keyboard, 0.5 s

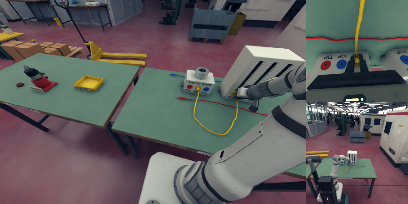R 525 465 440, 13 83 54, -97 1 23, 14. Base. Camera 1308, 0 76 65, 100 0 0

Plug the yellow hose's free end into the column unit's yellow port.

> d5 w21 x14
